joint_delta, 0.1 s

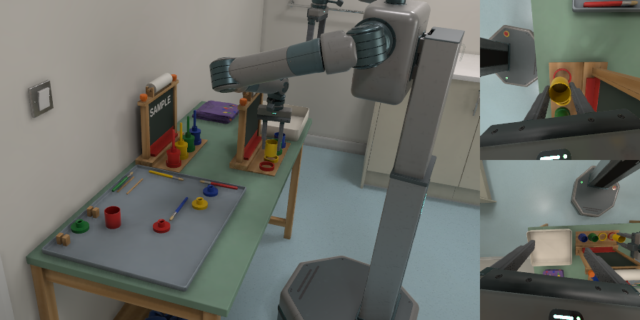R joints 105 75 -91 131 -79 97 -123, 423 -385 1189, 1 0 -100, 0 100 0, 128. L joints 73 15 -111 113 64 -75 32, 423 7 862, 0 1 -100, 95 31 0, 49. Torso joints 850. Base. Camera -208 1606 1671, 38 -80 -46, -89 -46 6

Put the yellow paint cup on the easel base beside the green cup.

R500499500501501500502500 L494431509413524514417497 B500500500
